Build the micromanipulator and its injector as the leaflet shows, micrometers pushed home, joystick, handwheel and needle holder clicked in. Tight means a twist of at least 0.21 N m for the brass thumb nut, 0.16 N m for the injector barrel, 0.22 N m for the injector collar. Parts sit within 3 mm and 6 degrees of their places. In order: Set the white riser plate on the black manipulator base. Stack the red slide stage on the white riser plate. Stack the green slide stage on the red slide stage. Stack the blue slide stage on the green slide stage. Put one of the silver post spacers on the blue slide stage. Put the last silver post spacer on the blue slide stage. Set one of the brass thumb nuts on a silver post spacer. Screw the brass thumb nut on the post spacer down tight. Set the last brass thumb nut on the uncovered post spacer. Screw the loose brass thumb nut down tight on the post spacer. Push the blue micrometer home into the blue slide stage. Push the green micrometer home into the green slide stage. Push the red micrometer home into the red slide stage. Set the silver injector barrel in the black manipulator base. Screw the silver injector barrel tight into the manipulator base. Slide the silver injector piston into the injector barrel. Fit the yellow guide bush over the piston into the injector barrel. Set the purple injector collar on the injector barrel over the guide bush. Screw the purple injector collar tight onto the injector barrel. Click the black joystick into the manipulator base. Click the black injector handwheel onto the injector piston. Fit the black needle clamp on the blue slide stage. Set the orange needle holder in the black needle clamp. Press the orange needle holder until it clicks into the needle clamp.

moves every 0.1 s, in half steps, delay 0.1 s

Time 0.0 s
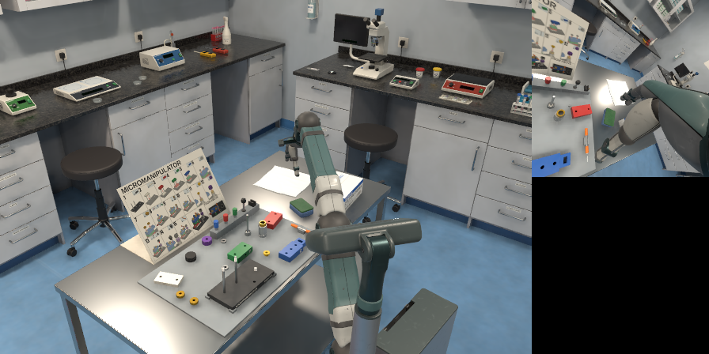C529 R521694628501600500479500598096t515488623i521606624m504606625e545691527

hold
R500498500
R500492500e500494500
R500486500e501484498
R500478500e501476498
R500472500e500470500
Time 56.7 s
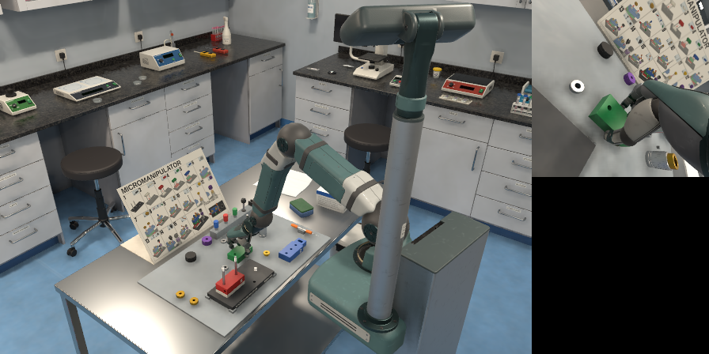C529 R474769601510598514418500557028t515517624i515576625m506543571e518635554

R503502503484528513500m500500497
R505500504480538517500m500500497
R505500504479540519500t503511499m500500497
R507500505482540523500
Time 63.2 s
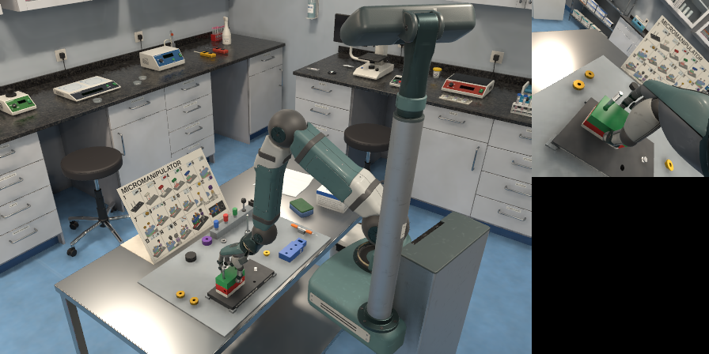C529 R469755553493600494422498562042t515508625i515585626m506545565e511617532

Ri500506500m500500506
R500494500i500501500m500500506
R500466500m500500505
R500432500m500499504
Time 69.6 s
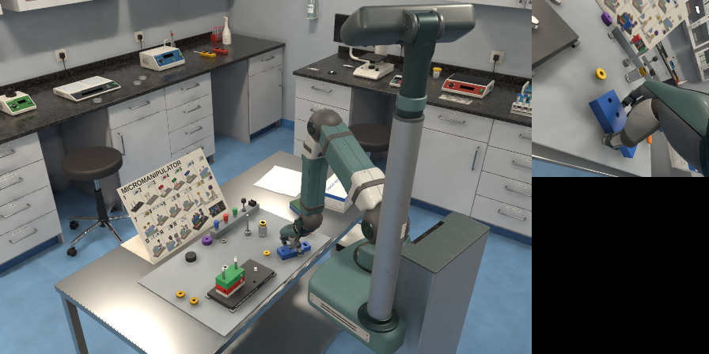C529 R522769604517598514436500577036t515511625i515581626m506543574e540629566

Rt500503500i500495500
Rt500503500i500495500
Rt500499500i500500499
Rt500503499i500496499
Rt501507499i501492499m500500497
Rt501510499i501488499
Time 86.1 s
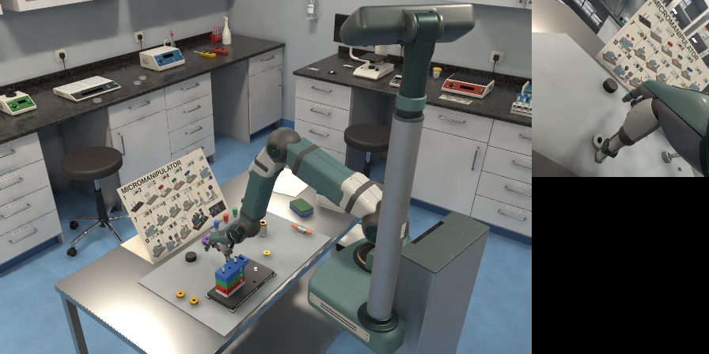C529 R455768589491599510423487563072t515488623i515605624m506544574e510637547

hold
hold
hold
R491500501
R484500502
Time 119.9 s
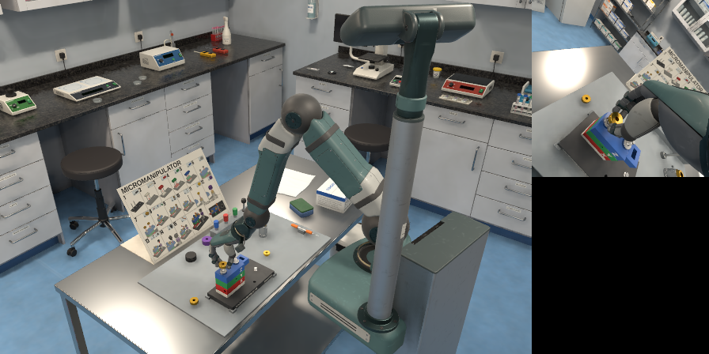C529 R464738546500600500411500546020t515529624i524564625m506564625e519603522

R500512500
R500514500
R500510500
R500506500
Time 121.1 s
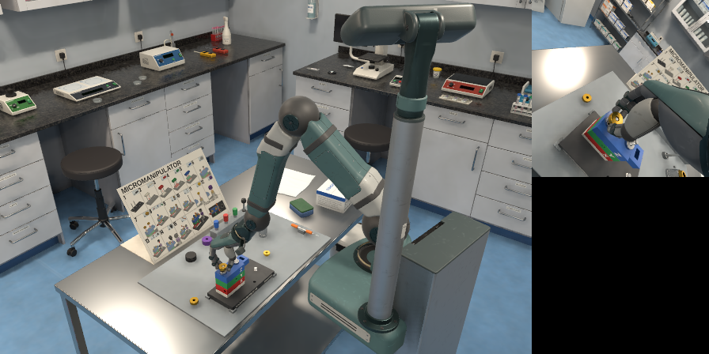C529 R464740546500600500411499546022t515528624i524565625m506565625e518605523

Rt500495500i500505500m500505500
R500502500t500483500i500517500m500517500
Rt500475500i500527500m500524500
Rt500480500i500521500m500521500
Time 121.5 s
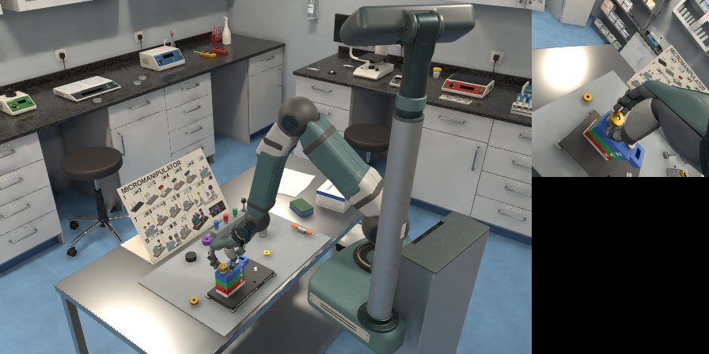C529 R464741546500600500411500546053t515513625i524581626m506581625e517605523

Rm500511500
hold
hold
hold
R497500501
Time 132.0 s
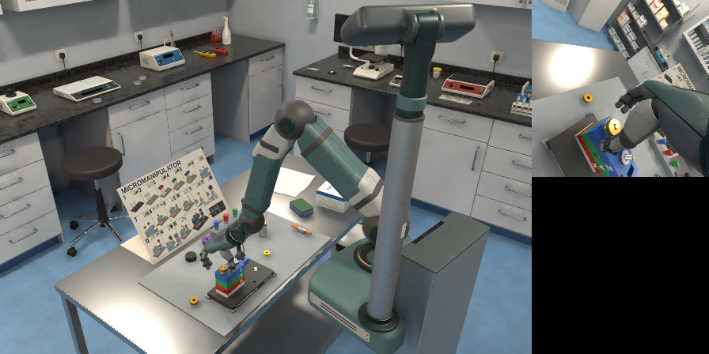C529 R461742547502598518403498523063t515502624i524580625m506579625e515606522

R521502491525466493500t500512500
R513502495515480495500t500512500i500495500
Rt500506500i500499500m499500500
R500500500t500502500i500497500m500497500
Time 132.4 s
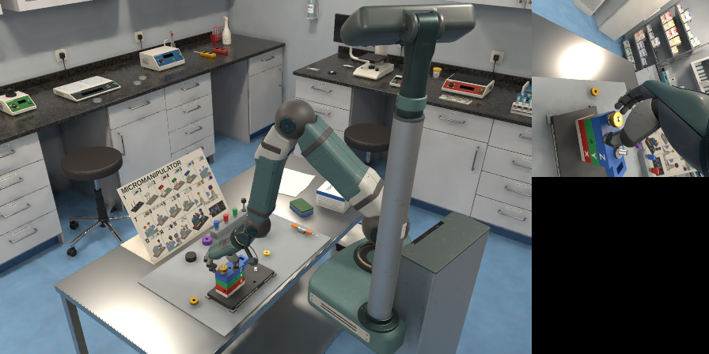C529 R464742546502595530400500506047t515514624i524576625m507576625e515606521

Rt500504500i500499500m500499500
Ri500498500m500498500
Rt500504500i500495500m500495500
Rt500505500
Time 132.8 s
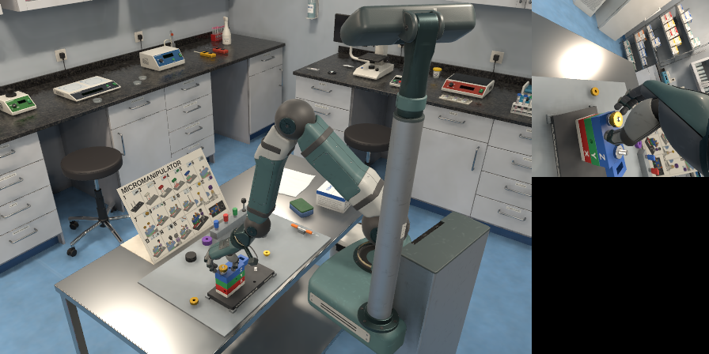C529 R464742546502595530400500507039t515518625i524572625m506572625e515606521

Rt500505500i500495500m500495500
Rt500505500i500495500m500495500
Rt500505500i500495500m500495500
Rt500505500i500495500m500495500
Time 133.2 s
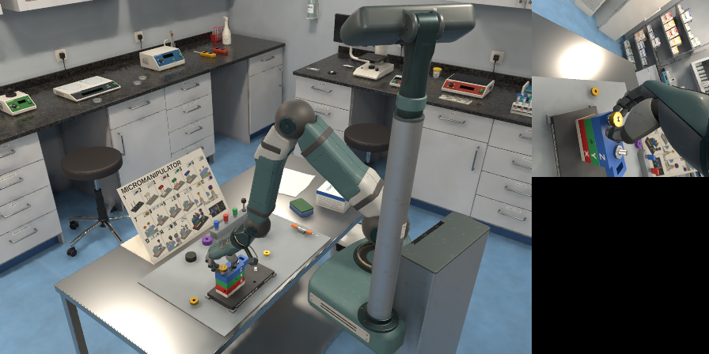C529 R464742546502595530400500507027t515524625i524566626m507566626e515606521

Rt500505500i500495500m500499500
Rt500505500i500499500
Rt500505500
Rt500505499i499495499m500496499
Rt501517494i498488496m499490496
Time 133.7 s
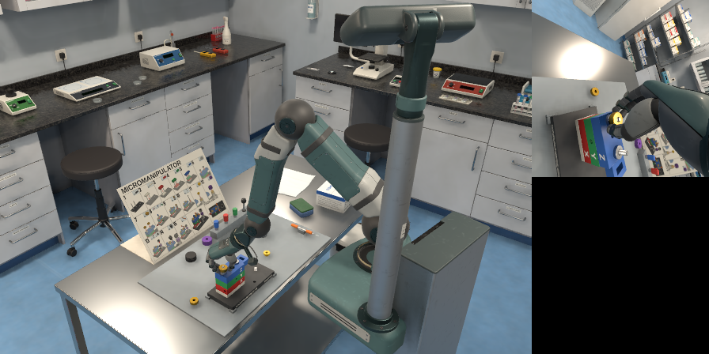C529 R464742546502595530400500507019t515530624i524563625m506564625e515606521

Rt503528489i497482494m499484493
Rt503531486i497481493m499483492
R500498500497502501500t503531487
R501498503493510501500
R500498504486518503500
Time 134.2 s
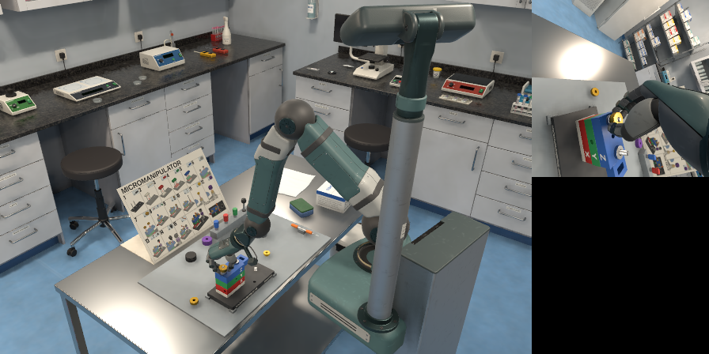C529 R464742546503596526401500511018t515530624i524562625m506564625e515606521

R500498504481524503500
R500498504481526503500
R501498507481526503500
R501498507482526506500
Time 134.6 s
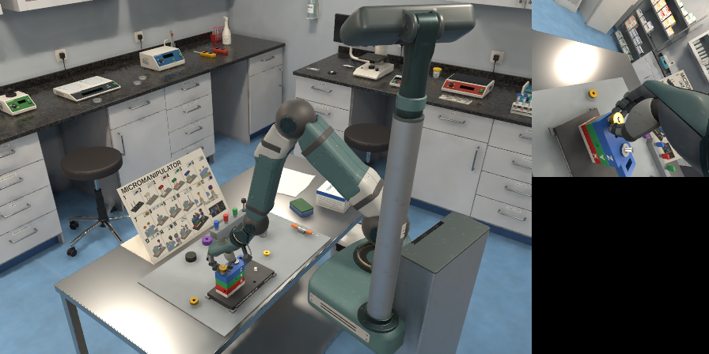C529 R464742546504599514404500527018t512530624i524561625m506564625e516606522

R502498505482526506500
R503498508482526507500t508531487i498485494
R503498508483528508500
R503498508483528508500
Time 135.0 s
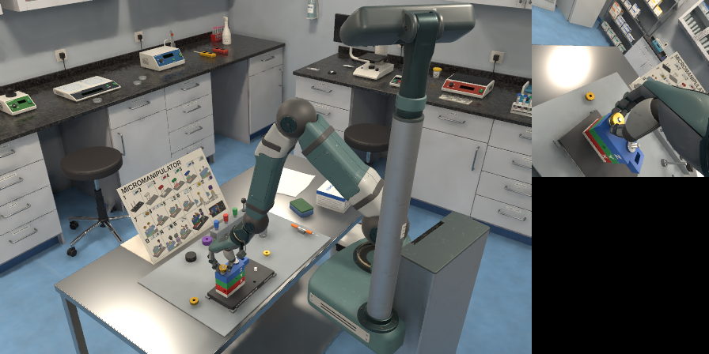C529 R464742546500600500411500546017t510531624i525560625m506565625e516606523

R504498506483526508500t511531487m499482493
R504498506485526509500
R504498506485526511500
R504498506485526511500t513530487
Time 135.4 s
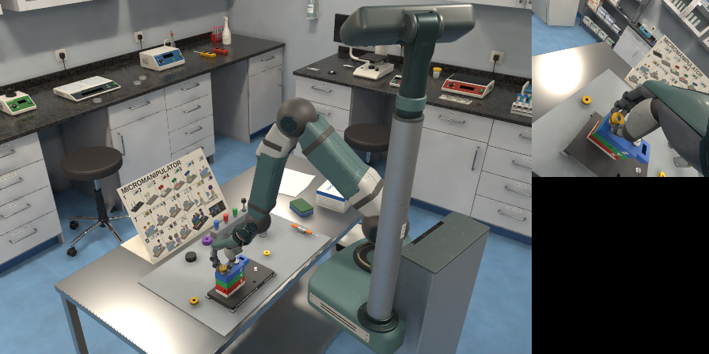C529 R464742546492599490421500562016t509531623i526559625m507565625e517606524

R504498506486526513500
R504498506486526513500t515530487i495485494
R505498504486526513500
R505500504486526513500
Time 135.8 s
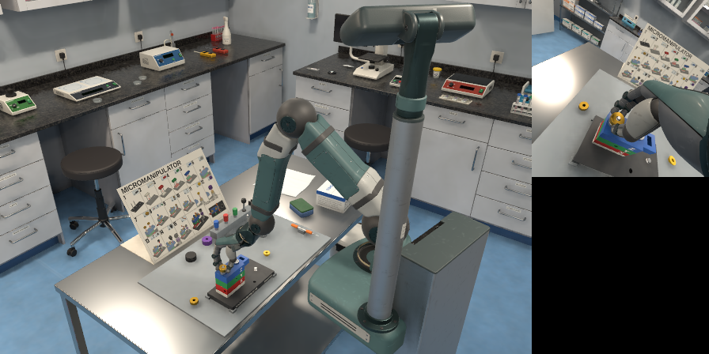C529 R464742546482597483432500573016t509532623i526560625m507565625e517607525

R507500505487526516500t516530487i495483493m499482492
R507500505487524514500
R505500504492516509500t517531486
hold
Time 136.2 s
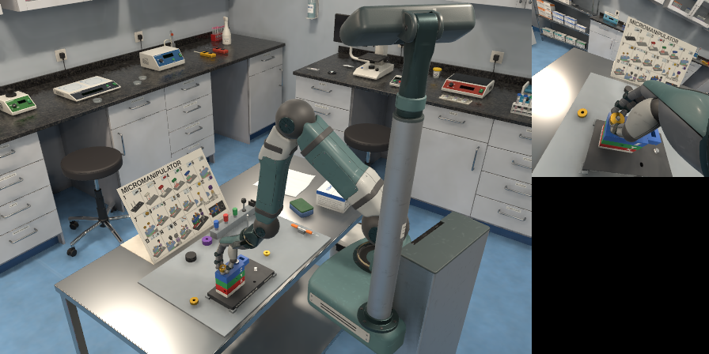C529 R464742546470593479443500582017t511531623i525561626m507565625e516608526

R503498503499502502500
hold
Rt512524491i496486494m499486495
Rt504508498i498495499m500495499
Rt500499500i500501500m500501500
Rt500497500i500503500m500503500
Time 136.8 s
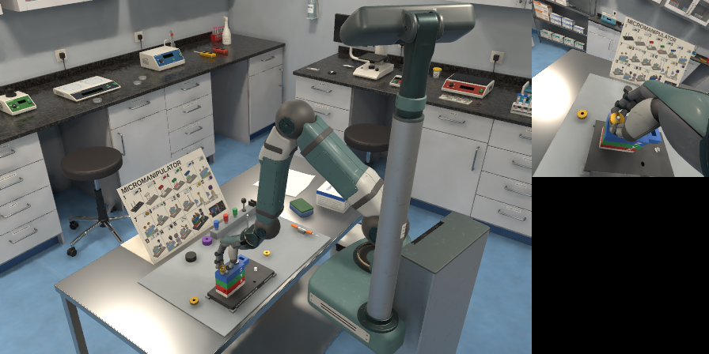C529 R464742546470593479443500582020t511529624i526562626m507566625e516608526

Rt501496500i500505500m500505500
Rt503492500i500510499m500509500
R500500500t503494500i498509499m500504500
Ri498504499m500501500
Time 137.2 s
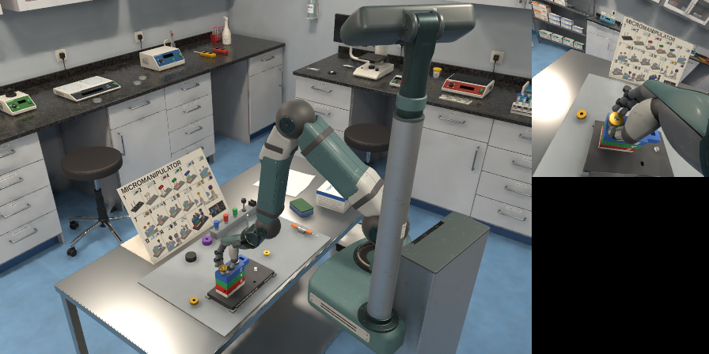C529 R464742547469593479444500583036t514522624i525573625m507573625e516608526

R500500500503496499500t502500500
R498500499515478489500
R495498496530456480500
R494498493541444476500
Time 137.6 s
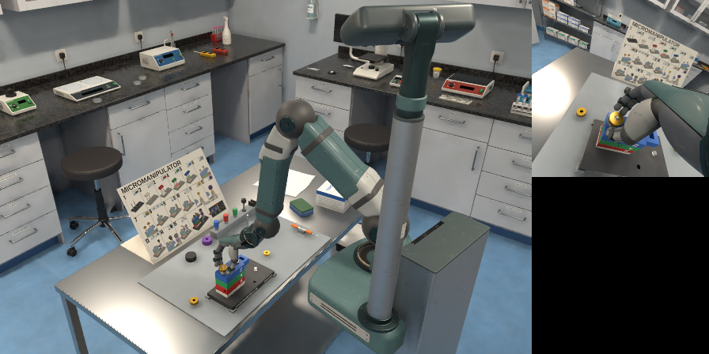C529 R464742547479597486432496573035t515522624i524572625m507572625e516607525

R494498493542440477500
R497500492543438475500
R497500492543436475500
R498500490542438477500
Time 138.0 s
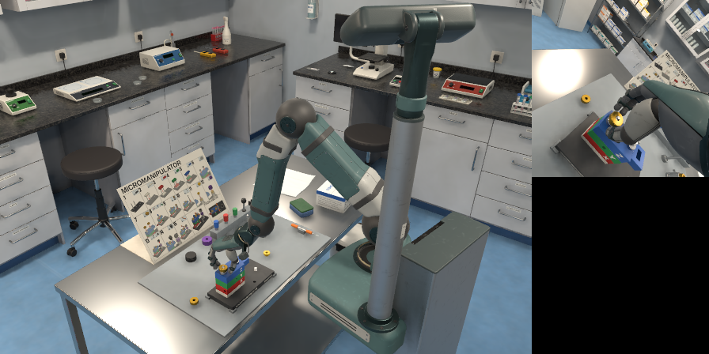C529 R464742546499599515404495528035t515522624i524572625m507572625e516606523

R498502490539444480500
R498502495523464486500
hold
hold
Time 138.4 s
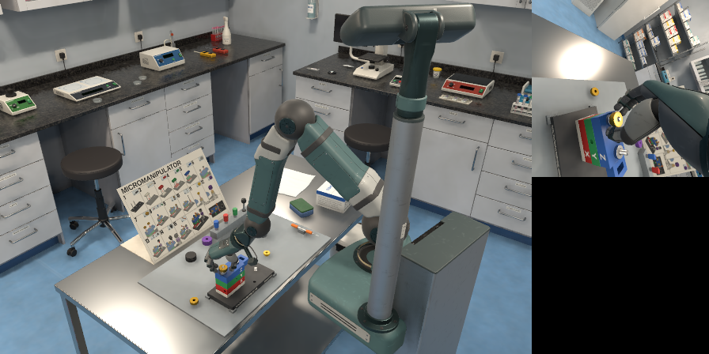C529 R464742546503596529400501507035t515522624i524572625m507572625e515606521

hold
Rt500503500i500496500m500496500
hold
Rt500503500i500496500m500496500
Rt500503500i500496500m500496500
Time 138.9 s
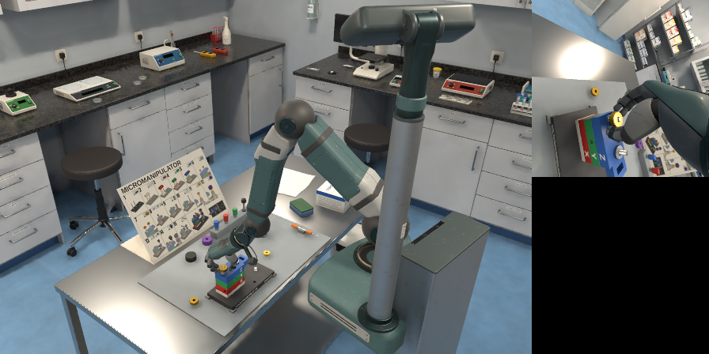C529 R464742546503596529400500507028t515525624i524568625m507568625e515606521

Rm500496500
Rt500502500i500496500m500496500
Rt500503500i500496500m500501500
Ri500501500m500501500
Rt500505499i499498499m500496499
Rt501516495i498492497m499490496
Rt502521493i498488496m499487495
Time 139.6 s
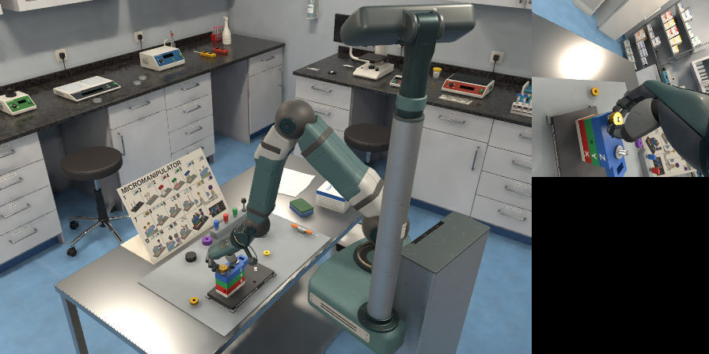C529 R464742546503596529400500507020t515529624i523565625m506564625e515606521

Rt502521493i499488497
R502498501497504501500t503522493i499488497
R501498503490514502500
R501498503483522504500t503523492i498488496m500488496
R500498504481526503500t503524491i498487496
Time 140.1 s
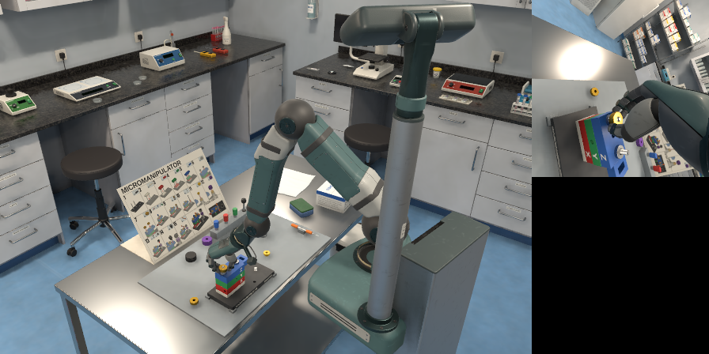C529 R464742546503597523401500516019t514530624i524563625m506564625e516606521

R500498504481526503500t505527489i497486495m499486494
R500498504481526505500t506529488i497485495m499485493
R500498504482526506500t508529488
R502498505484526506500
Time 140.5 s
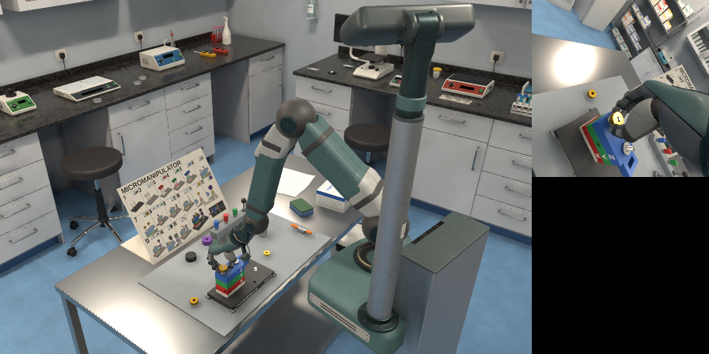C529 R464742546503600509406500534018t510530623i524562625m507564625e516606522

R502498505484526506500t510530488
R502498505483526508500
R504498506483528508500t512530488
R504498506483528508500
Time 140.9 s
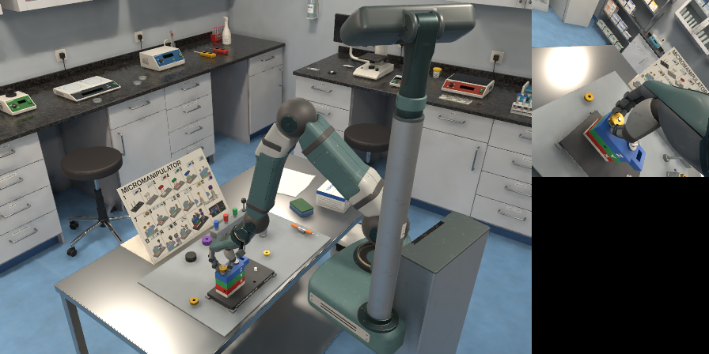C529 R464742546499600499412500548018t510530623i524561625m508565625e517606523

R504498506485526509500
R506500507486526512500i498488495m498483493
R506500507486526512500
R508500508485526511500
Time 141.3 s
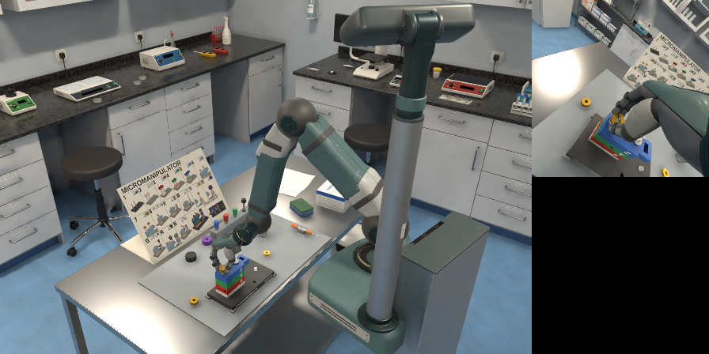C529 R464742546490599489423499563017t514531624i524560624m508565625e517606524

R508500508486526513500
R508500508486526513500t510529487i498490496m497482492
R508500508485526515500
R509500508487526516500
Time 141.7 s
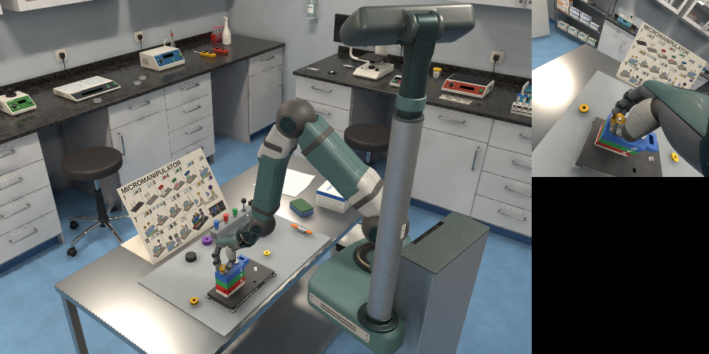C529 R464742546477595481437500577017t512531623i524560624m506566625e516607525

R509500508490520513500
hold
Rt512529488
Rt512528488i496488495
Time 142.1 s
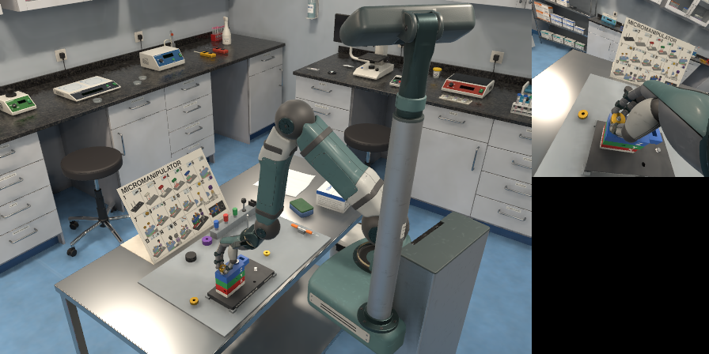C529 R464742546470593480443499582017t513531623i525561625m504566625e516608526

hold
Rt506515496i498494498m501490497
Rt499500500i501500500m500499500
Rt500498500i501502500m500502500
Rt500497500i500504500m499504500
R503500503498502499500t501490500i500511500m500511500
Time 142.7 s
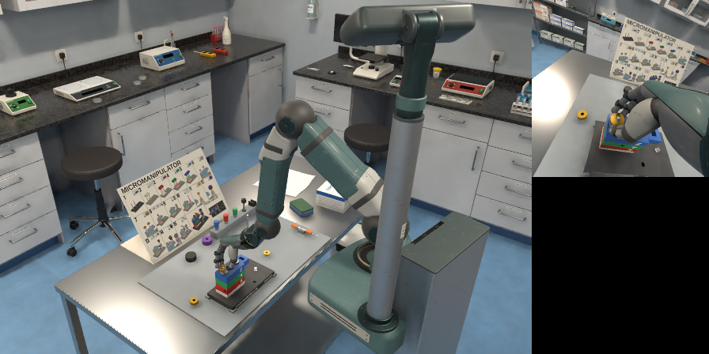C529 R464741546469593480444500583023t512528624i526564625m504568625e516608526

Rt502488500i499513500m501508500
Rt502491501i499510500m502504500
Rt502497501i499504500
Ri499500500
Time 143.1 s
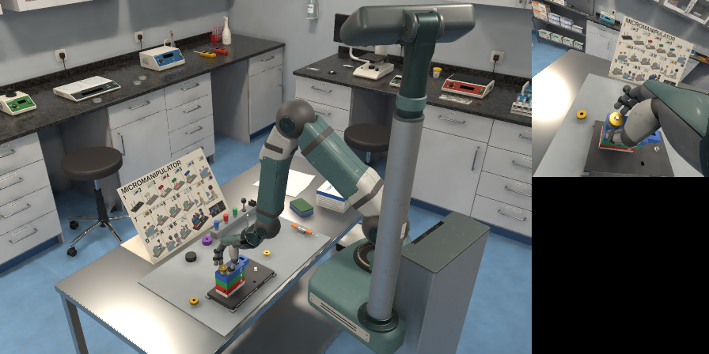C529 R464742547470593479444500583043t515517625i524576625m506575625e516608526

hold
R500482500
R498452499503498499500
R477458492509482493500
R441504480520458483500
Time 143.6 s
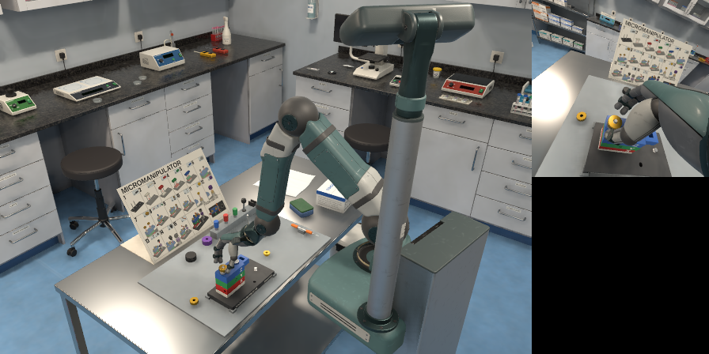C529 R464736547470593480443500582042t515518625i524575625m506575625e520603523

R412558472527442477500
R400590469530436476500
R413598470528442479500
R433594474524452484500
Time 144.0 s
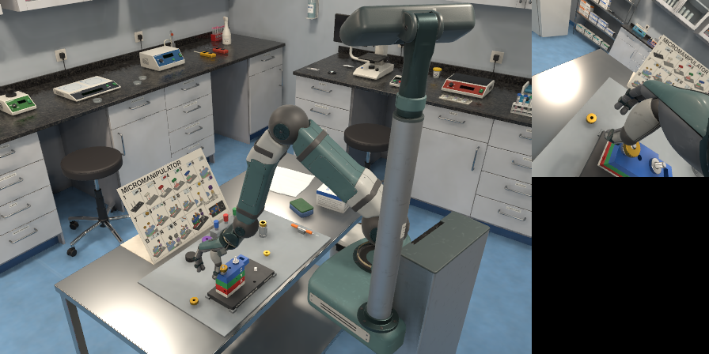C529 R445751541495600493412499548042t515518625i524575625m506575625e506617522

R458574482515468491500
R480548491508486497500
R495524496502496501500
R503512499
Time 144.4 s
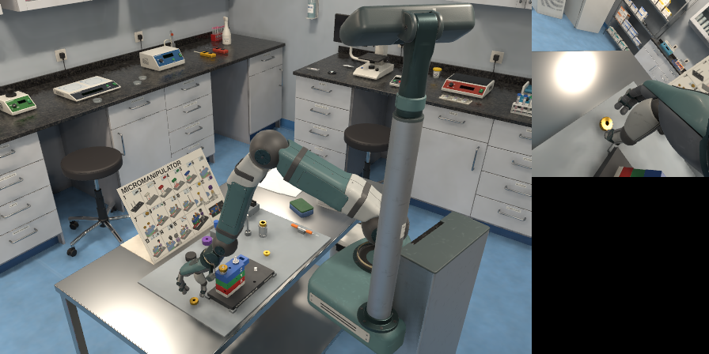C529 R440762539500600500406500535042t515518625i524575625m506575625e499628521

R500506500
R500504500
hold
hold
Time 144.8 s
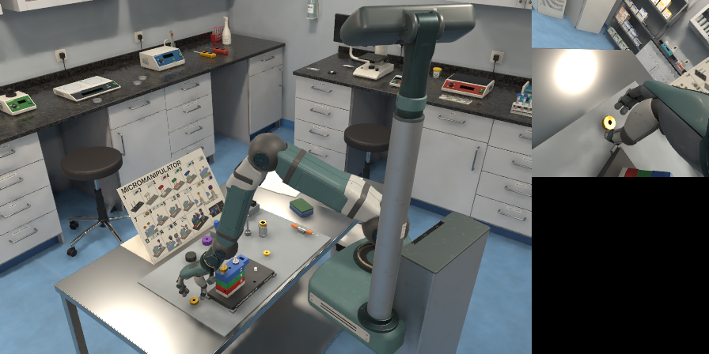C529 R440763539500600500406500535042t515518625i524575625m506575625e499628521

hold
R500514500t500501500i500499500
R500528500
R500530500
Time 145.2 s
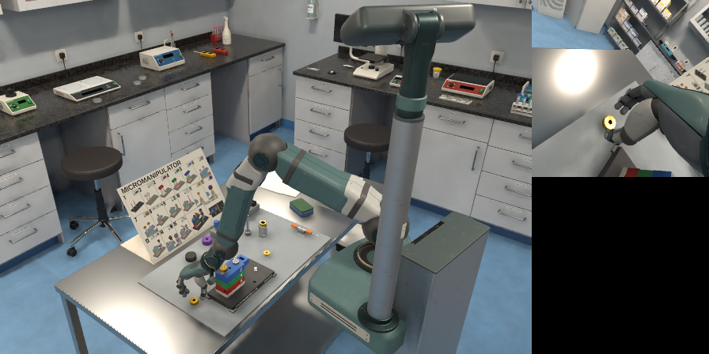C529 R440766539500600500406500535042t515518625i524575625m506575625e498631522

R502524501
R502512501
hold
hold
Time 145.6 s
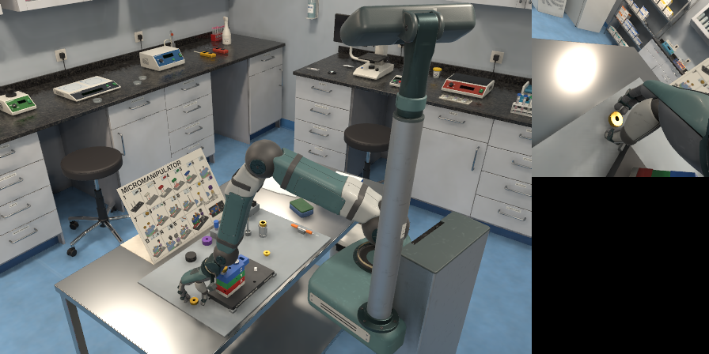C529 R440769539500600500406500535041t515519625i524575625m506575625e497634522

R500500500t500506500i500496500m500495500
hold
Rt500505500i500496500m500495500
Rt500505500i500496500m500495500
Rt500505500i500496500m500495500
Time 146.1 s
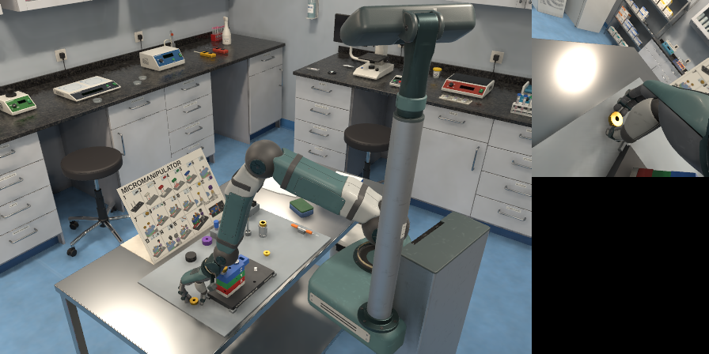C529 R440769539500600500406500535029t515525625i524570625m506569625e497634522

Rt500505500i500496500m500495500
Rt500505500i500496500m500495500
Rt500500499i500496500m500500499
Ri500495500m500500499
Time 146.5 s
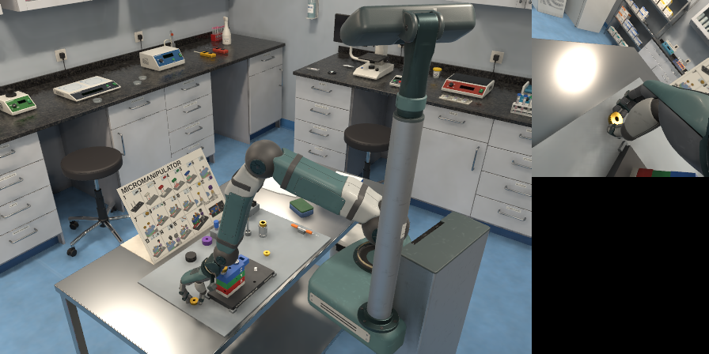C529 R440769539500600500406500535022t515528625i524565625m506566626e497634522

Rt500507499i500499500m500496499
Rt501515497i499497499m500492498
Rm500493498
R499496502t501515495i499495498m500492497
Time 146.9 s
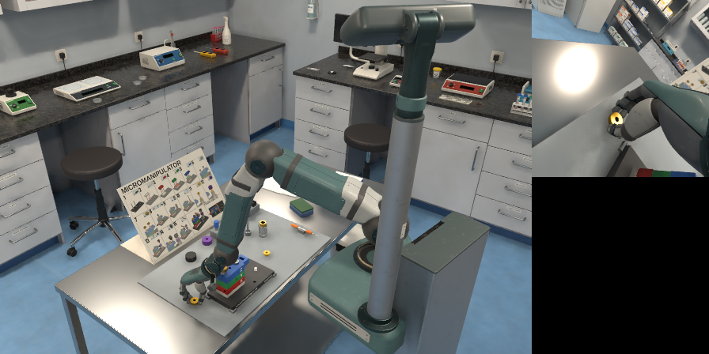C529 R440769539500600500406500535020t515530625i524565625m506565626e497634522

R499476502t501516495i499494498
R502450501m500491497
R513418505500502500500i499493498
R523398512500504500500t501516495
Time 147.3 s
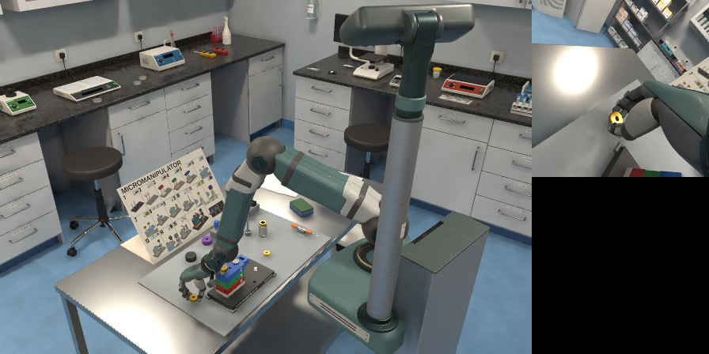C529 R441760540500600500407500536019t515530624i524564625m507565626e501625521

R538390523500508500500t501517495m499490496
R554394532499510497500t502519494i498492498m499489496
R567404541499514497500t502521493i498491497m499488495
R579416549501516498500
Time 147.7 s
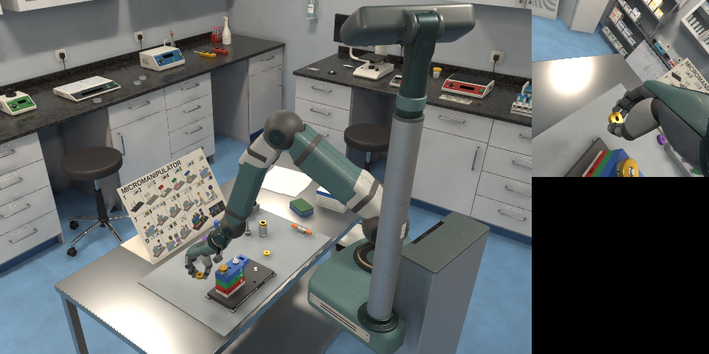C529 R449740544500600500409500541019t516531624i524564625m506565626e515606520

R591434556500520500500
R595454558501522498500
R581492550499518497500
R561524536501514498500
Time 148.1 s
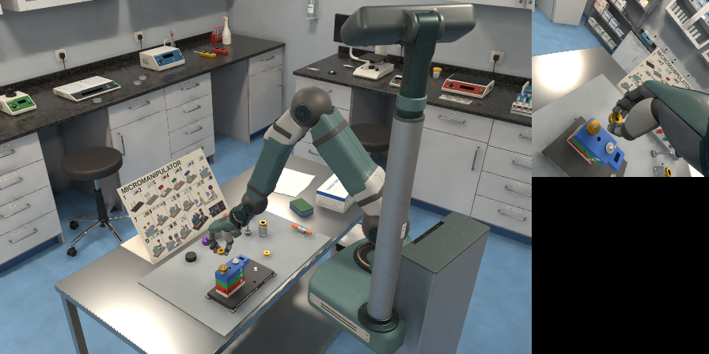C529 R469728556500600500416500554019t516531624i524564625m506564625e528597522

R534534523501508498500
R513524510
R505512504
R502508501
